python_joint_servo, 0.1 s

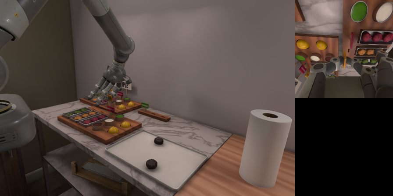R joints -13 33 2 102 10 58 152, 562 236 112, -10 33 -94, -98 -19 4, 0, tips 0 -11 175, 30 97 176, 0 11 177, -30 102 174. Torso joints 693. Base. Camera 85 -621 392, 63 73 -28, 76 -65 3
arm.servo_j([-0.235, 0.568, 0.038, 1.780, 0.183, 1.004, 2.647])
arm.gripper.move(0.000)
arm.move_thumb(0.000, -0.011, 0.175)
arm.move_index(0.030, 0.097, 0.176)
arm.move_middle(0.000, 0.011, 0.177)
arm.move_ring(-0.030, 0.102, 0.174)
torso.move(0.693)
base.move(0.000, 0.000, 0.000)

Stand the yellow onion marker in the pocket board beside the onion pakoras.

arm.servo_j([-0.272, 0.546, 0.049, 1.846, 0.220, 0.944, 2.683])
arm.move_thumb(0.000, 0.013, 0.163)
arm.move_index(0.030, 0.096, 0.176)
arm.move_middle(0.000, -0.026, 0.155)
arm.move_ring(-0.030, 0.108, 0.170)
